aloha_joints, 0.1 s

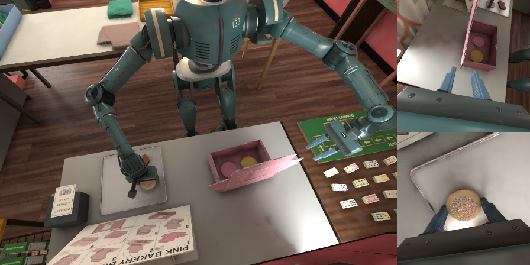R joints 41 59 -53 85 67 -81 30, 458 -403 17, 1 0 -100, -17 -99 0, 74. L joints 77 44 -70 64 115 -82 -72, 576 221 220, 2 -65 -76, -100 -2 -1, 35. Torso joints 367. Base. Camera 729 -234 831, -48 12 -87, 26 97 -1
[1.342, 0.764, -1.224, 1.119, 2.002, -1.426, -1.256, 0.32, 0.712, 1.029, -0.923, 1.487, 1.170, -1.408, 0.522, 0.67, 0.367, 0.000, 0.000, 0.000]

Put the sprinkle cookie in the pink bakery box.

[1.342, 0.765, -1.223, 1.120, 2.002, -1.425, -1.256, 0.32, 0.724, 1.041, -0.915, 1.509, 1.179, -1.431, 0.529, 0.64, 0.368, 0.000, 0.000, 0.000]
